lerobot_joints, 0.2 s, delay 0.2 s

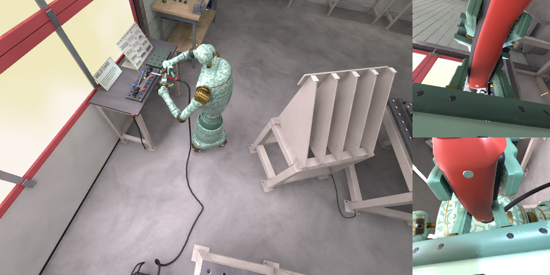R joints 77 35 -85 78 -45 99 -49, 433 -52 137, -59 80 1, 10 8 -99, 34. L joints 37 15 -34 101 104 -50 49, 510 -59 135, 23 -97 0, 0 0 -100, 41. Torso joints 276. Base. Camera -85 1167 1351, 4 -48 -87, -97 -23 8
{"right_j1.pos": 77.1, "right_j2.pos": 34.7, "right_j3.pos": -84.6, "right_j4.pos": 78.3, "right_j5.pos": -45.3, "right_j6.pos": 98.9, "right_j7.pos": -49.4, "right_grip.pos": 31, "left_j1.pos": 36.6, "left_j2.pos": 15.0, "left_j3.pos": -34.2, "left_j4.pos": 101.2, "left_j5.pos": 104.2, "left_j6.pos": -50.0, "left_j7.pos": 49.3, "left_grip.pos": 38, "t1.pos": 276.4, "forward.pos": 0.0, "left.pos": 0.0, "turn_left.pos": 0.0}

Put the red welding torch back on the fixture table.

{"right_j1.pos": 76.9, "right_j2.pos": 35.3, "right_j3.pos": -84.4, "right_j4.pos": 78.6, "right_j5.pos": -45.3, "right_j6.pos": 99.4, "right_j7.pos": -49.9, "right_grip.pos": 0, "left_j1.pos": 36.9, "left_j2.pos": 14.5, "left_j3.pos": -34.6, "left_j4.pos": 101.0, "left_j5.pos": 103.4, "left_j6.pos": -49.7, "left_j7.pos": 49.7, "left_grip.pos": 33, "t1.pos": 276.7, "forward.pos": -0.1, "left.pos": -0.2, "turn_left.pos": 0.0}
